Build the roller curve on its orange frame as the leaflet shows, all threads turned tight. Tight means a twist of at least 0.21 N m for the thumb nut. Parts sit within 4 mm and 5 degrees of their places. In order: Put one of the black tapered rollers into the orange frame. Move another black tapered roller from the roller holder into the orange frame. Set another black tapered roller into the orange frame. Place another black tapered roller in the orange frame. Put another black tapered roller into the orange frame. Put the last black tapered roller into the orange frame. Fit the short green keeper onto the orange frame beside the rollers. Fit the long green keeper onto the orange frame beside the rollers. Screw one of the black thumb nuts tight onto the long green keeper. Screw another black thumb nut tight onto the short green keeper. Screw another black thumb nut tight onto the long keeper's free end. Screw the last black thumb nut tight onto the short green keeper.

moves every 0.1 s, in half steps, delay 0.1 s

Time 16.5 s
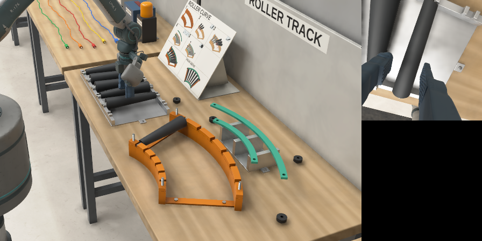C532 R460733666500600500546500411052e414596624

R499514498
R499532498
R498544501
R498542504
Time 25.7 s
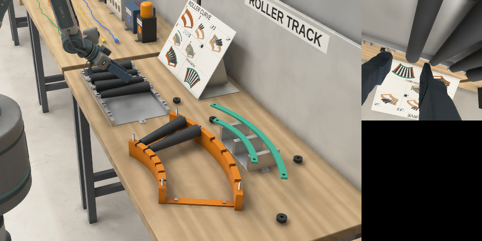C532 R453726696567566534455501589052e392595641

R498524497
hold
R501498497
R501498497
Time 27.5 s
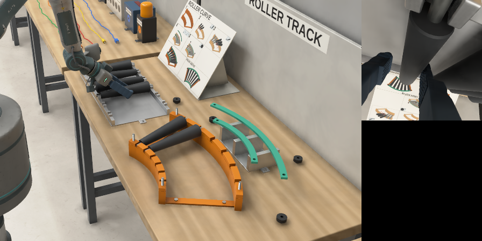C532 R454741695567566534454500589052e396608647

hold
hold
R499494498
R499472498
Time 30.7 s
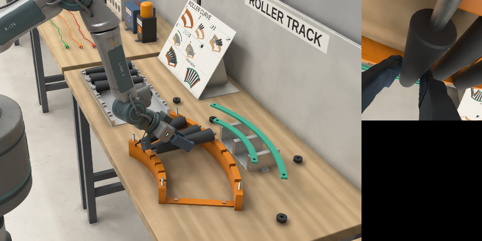C532 R512731590564566539448499585035e437599566

hold
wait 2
R495494503
hold
R497494502500498500500
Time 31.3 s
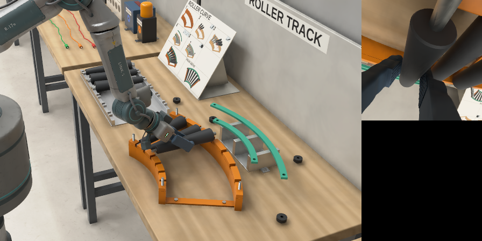C532 R511730590564566539448499585035e437599566

hold
R497496499
R496498500
R497506499
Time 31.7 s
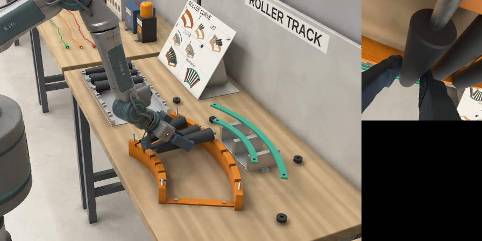C532 R511730590563567540447499585035e437599566

R500514500
R499520498
R497520499
R497516499
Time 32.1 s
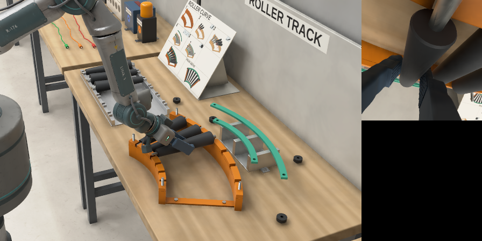C532 R512734590563567540447499585035e439601565

R497512499
R497506499
hold
hold
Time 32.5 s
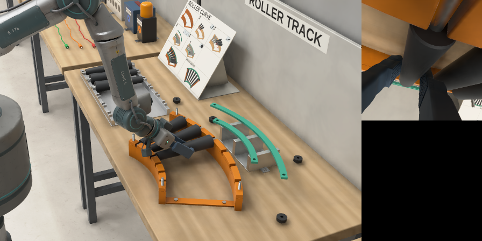C532 R512737590563567540447499585035e441604565

R497498502500500500513
hold
hold
R497498499
hold
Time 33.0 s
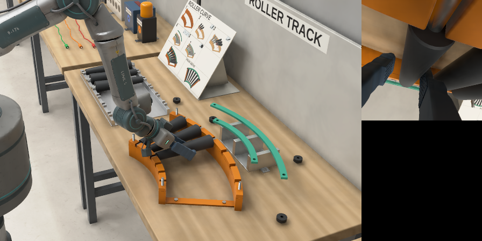C532 R512737590563567540447499585048e441604565

hold
R497486502
R498466504
R495442510496496500500
R490428518490490499500
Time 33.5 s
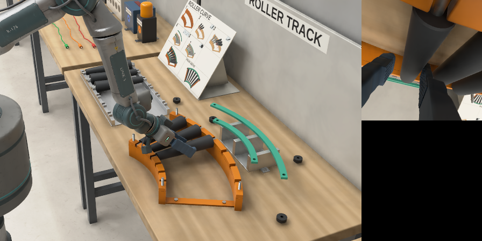C532 R512733591563567540447499585048e439602566

R482434539476478496504
R472458567458462493500
R461480593444448490500
R454494607440438491500
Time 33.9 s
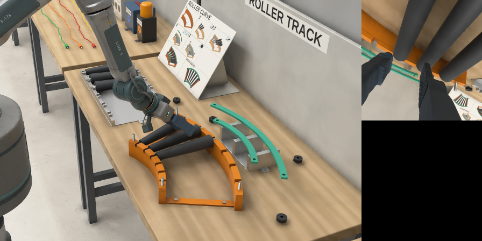C532 R508722601558573536432519571052e431590572

R449498610440432491500
R446500610441430492500
R442500610444426493500
R440500611445424495500
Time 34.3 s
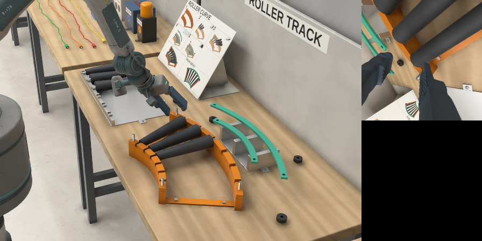C532 R498722624547584527412544517052e424586589

R441500606448426497500
R438502600454428498500
R436502597461430501500
R431502600463426505500
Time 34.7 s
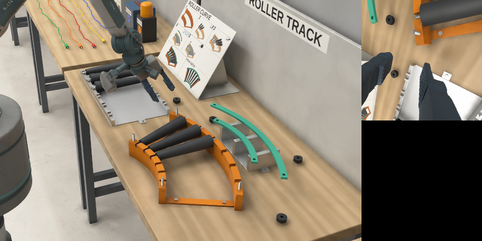C532 R486722646538591518421541454052e417585605

R424502609462418507500
R421500611462414507500
R420500609466414510500
R418500606471414514500
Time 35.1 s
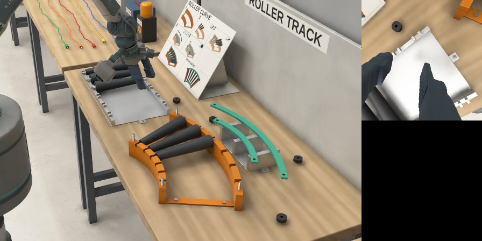C532 R471723668524597509460519410052e410588618

R417498604476414518500
R416500600481416519500
R420506591487420520500
R435522569492436517500
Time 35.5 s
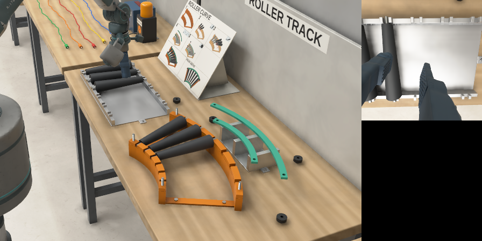C532 R453723690509600502519500402052e404595632

R456534547497456514500
R478542521500478507500
R493540504502492503500
R498524497
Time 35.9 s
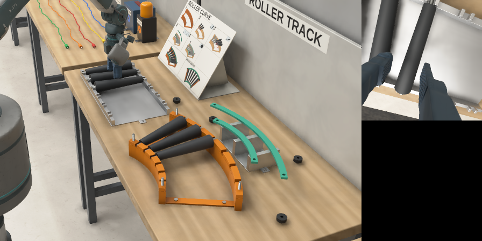C532 R445731699500600499546499411052e403603640

hold
hold
hold
hold
R502498496
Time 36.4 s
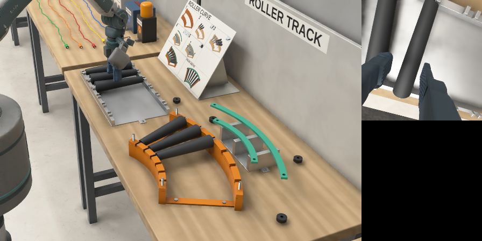C532 R445733699500600500546500411052e404605641

R504498495
hold
hold
hold
R498514497
